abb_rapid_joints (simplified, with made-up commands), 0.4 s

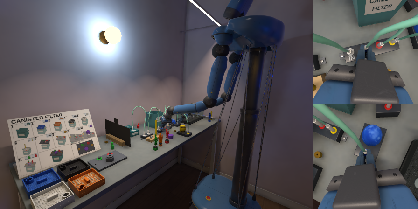R joints -24 1 75 8 -39 -12, 510 -1 847, 52 33 -79, 53 -85 0, 10. L joints 14 0 77 29 -49 -51, 536 248 852, 58 -23 -78, -38 -92 -1, 10. Torso joints 831. Base. Camera -294 1345 1294, 63 -76 -17, -77 -64 3
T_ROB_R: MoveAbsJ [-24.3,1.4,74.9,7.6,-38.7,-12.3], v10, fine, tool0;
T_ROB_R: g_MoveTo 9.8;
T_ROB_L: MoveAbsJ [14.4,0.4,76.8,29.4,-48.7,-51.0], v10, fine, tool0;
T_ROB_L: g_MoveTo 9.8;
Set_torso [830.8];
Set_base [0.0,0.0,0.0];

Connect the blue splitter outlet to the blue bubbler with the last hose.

T_ROB_R: MoveAbsJ [-24.2,3.2,70.7,7.9,-38.7,-12.8], v50, fine, tool0;
T_ROB_R: g_MoveTo 0.2;
T_ROB_L: MoveAbsJ [13.8,1.9,72.9,28.0,-48.3,-50.0], v40, fine, tool0;
T_ROB_L: g_MoveTo 0.2;
Set_torso [829.5];
Set_base [0.0,0.1,0.0];
